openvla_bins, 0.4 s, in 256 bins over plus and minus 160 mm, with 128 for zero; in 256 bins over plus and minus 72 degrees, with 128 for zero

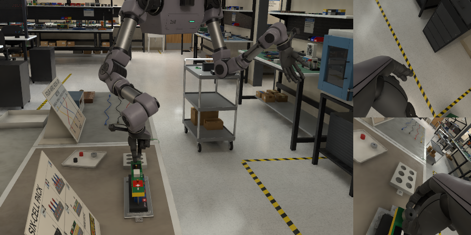R -157 152 1450, -1 96 29, 6 -29 96, 19, tips 15 29 124, 22 64 125, 5 63 124, -12 42 56, -28 40 51. L 584 -212 1742, 52 75 -42, -12 -42 -90, 96, tips 15 12 123, 26 -105 124, 5 -106 125, -16 -106 122, -40 -102 103. Base. Camera 672, 2 -96 -29

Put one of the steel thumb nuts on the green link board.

128 130 128 128 128 128 13 128 128 128 128 128 128 128 128 128 128 128 128 128 128 128 128 128 128 128 128 128 255 128 128 128 128 128 128 128 128 128 128 128 128 128 128 128 128 128 128
